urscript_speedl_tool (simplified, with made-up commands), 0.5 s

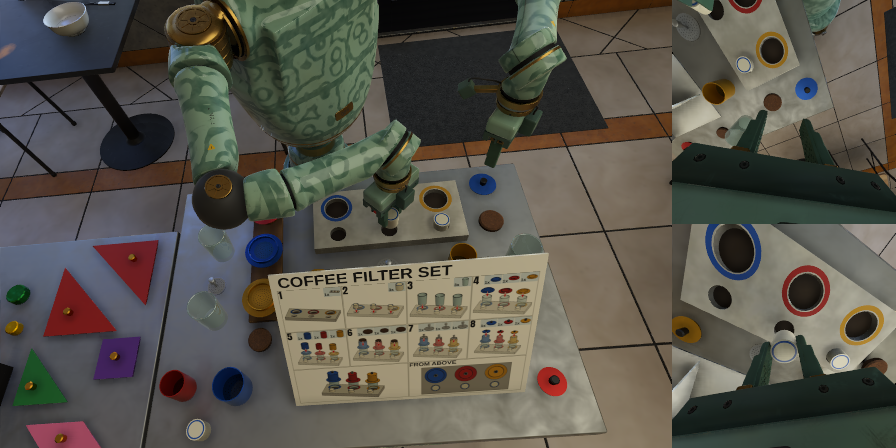R 47 746 470, 0 100 0, 71 0 70, 34. L 256 640 536, 0 100 1, 57 0 82, 47. Base. Camera 838, -8 85 52, 100 9 0

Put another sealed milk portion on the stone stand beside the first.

right: speedl(in_tool([0.005, 0.001, 0.030, 0.00, 0.00, 0.00]), a=5)
right: rq_move(191)
left: speedl(in_tool([0.000, 0.000, 0.000, 0.00, 0.00, 0.00]), a=5)
left: rq_move(147)
set_base([0.000, 0.000, 0.000])
